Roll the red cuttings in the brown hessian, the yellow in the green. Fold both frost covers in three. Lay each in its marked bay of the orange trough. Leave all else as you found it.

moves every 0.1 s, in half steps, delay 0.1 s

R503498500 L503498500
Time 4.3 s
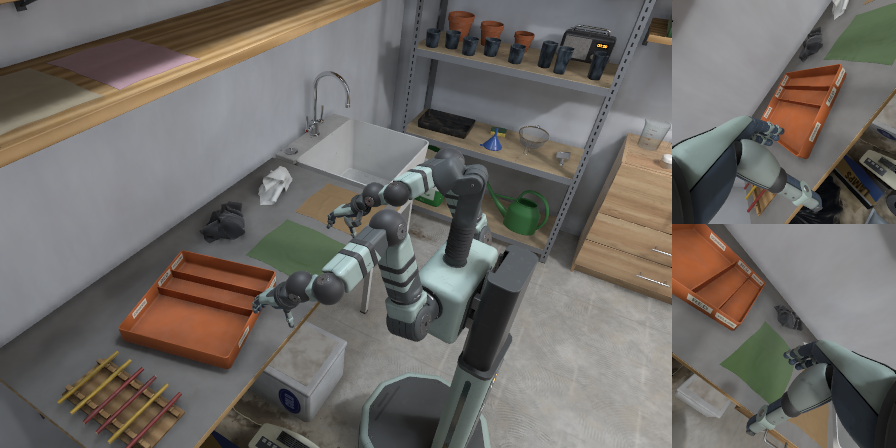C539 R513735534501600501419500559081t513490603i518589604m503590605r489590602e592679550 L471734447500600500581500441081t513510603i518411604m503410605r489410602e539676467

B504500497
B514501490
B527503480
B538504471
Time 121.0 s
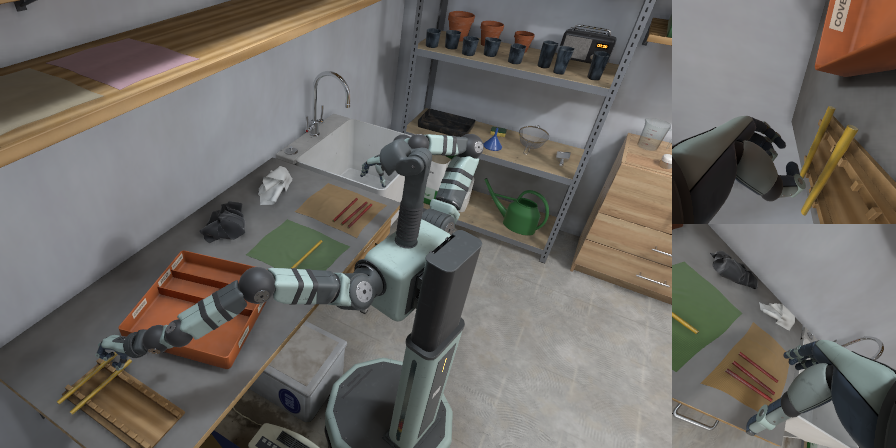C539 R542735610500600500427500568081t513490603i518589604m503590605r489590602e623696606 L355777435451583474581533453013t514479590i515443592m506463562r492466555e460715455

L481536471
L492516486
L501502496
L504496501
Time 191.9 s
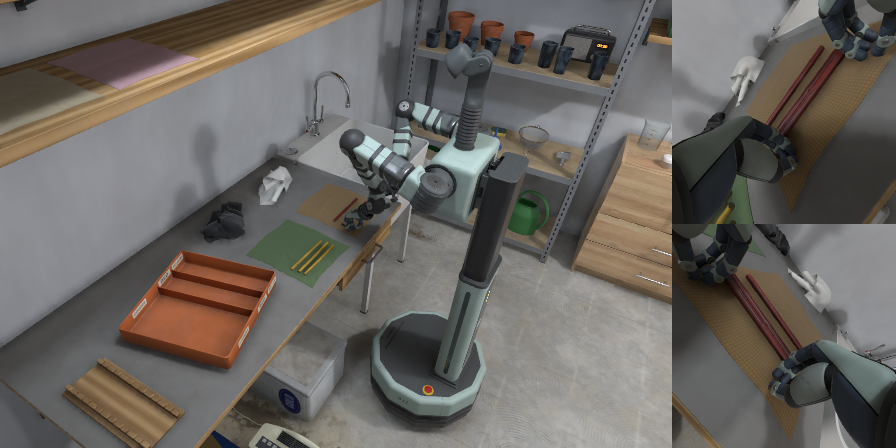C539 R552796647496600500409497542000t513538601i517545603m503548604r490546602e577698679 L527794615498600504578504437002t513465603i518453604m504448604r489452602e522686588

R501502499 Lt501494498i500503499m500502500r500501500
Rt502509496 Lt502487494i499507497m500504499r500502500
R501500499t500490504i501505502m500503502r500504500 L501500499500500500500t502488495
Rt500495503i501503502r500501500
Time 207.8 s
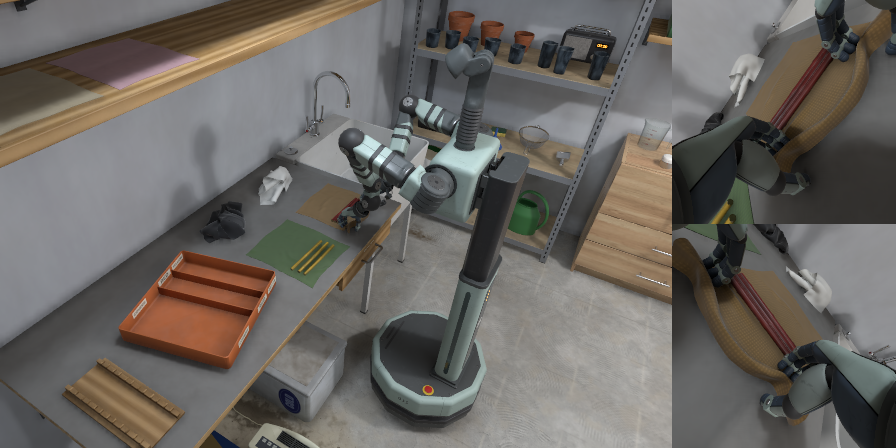C539 R547796651497600498409498542040t513512604i517565605m503564605r489564602e581695683 L523794617500600502578502437044t513491604i517434605m503435604r489435602e521684585

Rt501517498i500493499m500496499r500496500 Lt502472494i500515498m500505499
Rt502530493i500486497m500492498 Lt503463488i500521495m500509498
Rt503537487i500482495m500489497r500497500 Lt503471489i500520495m500510498r500503500
Rt499494501i500504501m500501501r500502500 Lt498517505i500494502m500497502r500497500
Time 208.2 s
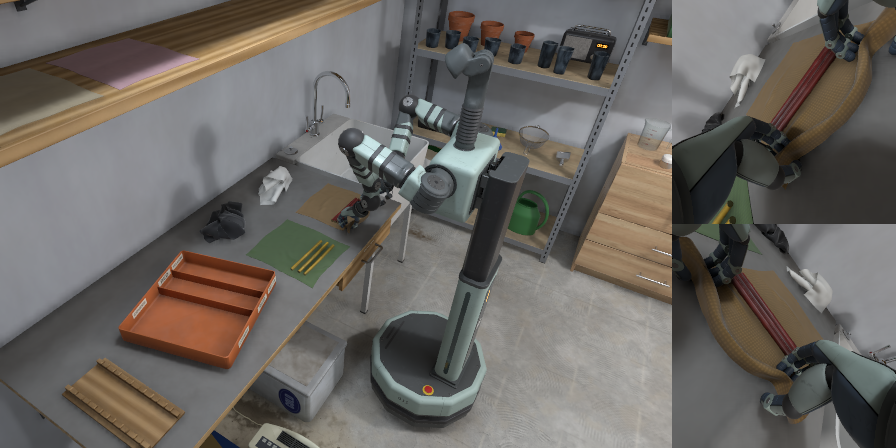C539 R547796651498600498409498542016t514529601i517555603m503561604r489561602e581696683 L522794618499600502578502438005t515462598i517448603m503441603r489440602e521684586

L504502496t498527507i500487503
Rt498474507i500512503m500505503 Lt498531506i500485503m500492503
Rt499489503i500510502m500504503 Lt499513501i500485502
Rt500493501i501507501m500503502 Lt500507501i500489501m500494502
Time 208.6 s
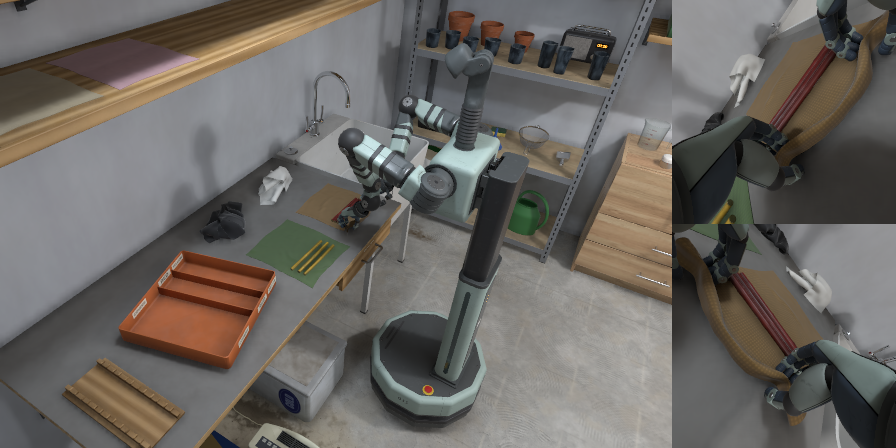C539 R547796650497600499409498542029t513520604i517561605m503562605r489563603e581696683 L523794617499600502578502437033t513485604i517441605m503439605r489437602e521684586

Rt500493501 Lt500501500i500489501
Ri500499500m500504501 Lt500498500
Rt500495501i500496500m500502501r500498500 Lt500496500i500498501m500499501r500503500
Ri500495500 Lt501489499i500504500m500501500r500507500
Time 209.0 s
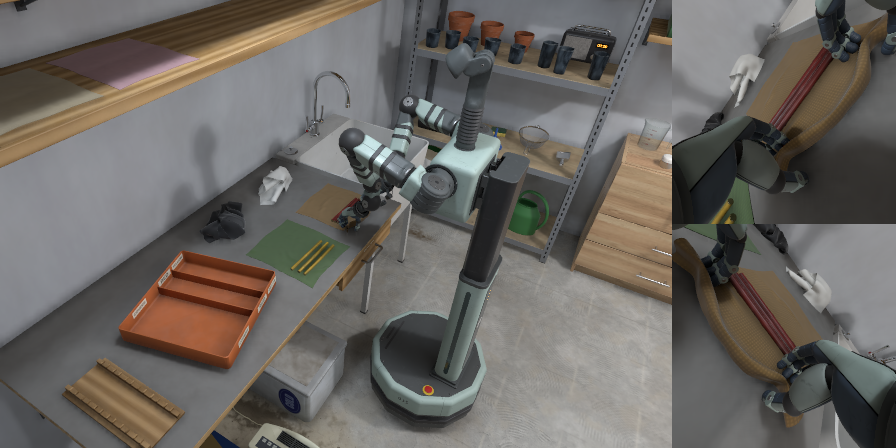C539 R547795651497600499409498542032t513519604i518565606m503561605r489563603e581695683 L523793617499600502578502437036t512487605i517438605m503438605r489437602e521684585

R500506500i500495499 L496504501t501481496i500509498m500504499
Lt502475493i500512496m500506498r500505500
Ri500497499 L501504499t500503500i501498500m500499500r500497500
Ri499500500 Lt499512503i501493502m500497502
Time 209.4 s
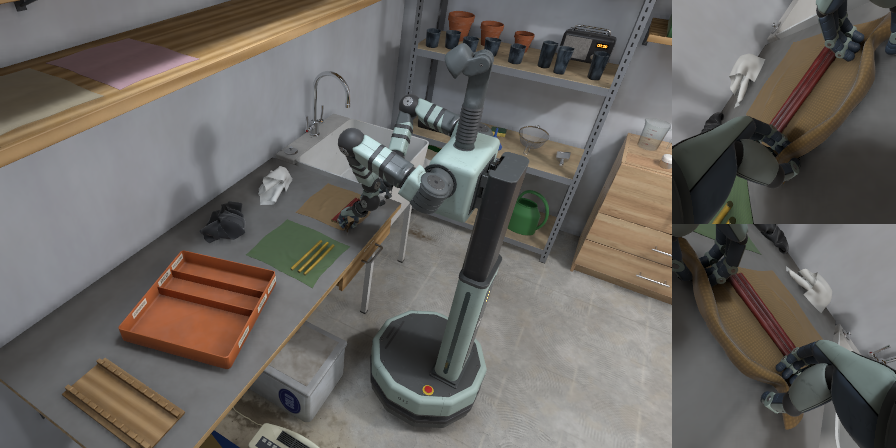C539 R547795651498600498409499542030t513517605i518560605m503560605r489561602e581695684 L522794618499600502578502438010t514467601i517448603m504442604r489443602e521684585

Ri500501500 Li500491502m500496502
R503506497t499497500m500504501 Lr500498500
Li500494501m499497502
Lt500503500
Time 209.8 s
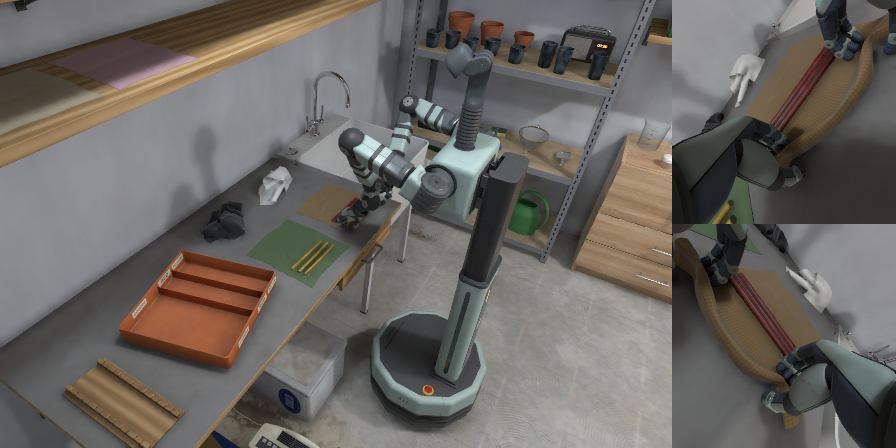C539 R547795651498600498409499542031t513517604i518561605m503560605r489561602e581695684 L522794618500600502578502437027t513480604i517441605m504441605r489439602e521684585

Lt500503500
Rt499498501 Li501496500m500496501
Rt500501501i500499501m500500501r500498500 Lt500499500i500499500m500499500r500502500
R501504499t500504500i500499500m500499500r500496500 Lt500493499i500503500m500501500r500506500
Rt501514497i500493499m500495499r500494500 L499502499t500498500i500501500r500501500
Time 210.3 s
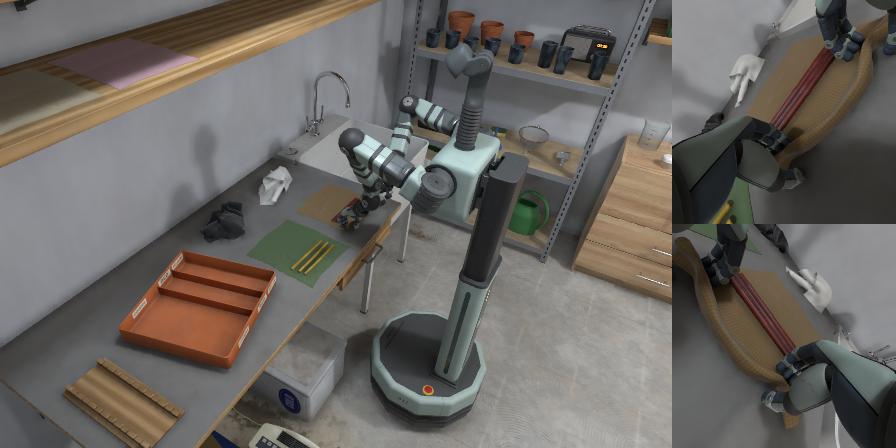C539 R547795651498600498409499542030t513518605i518560605m503561606r489559602e581695684 L522794618499600502578502437029t512482604i518439605m503441605r489441602e521684585

R501504499t500501500i500499500m500499500r500497500 Lt501494499i500503500r500502500
R500502500t500503500i500499500m500497500r500500499 Lt501488497i500507498m500504499r500503500
Rt500499500m500499500r500499500 Lt500502500i500499500m500499500r500502500
Rt500506498i500496499m500498499r500497500 Lt500502501i500502500m500501500r500499500
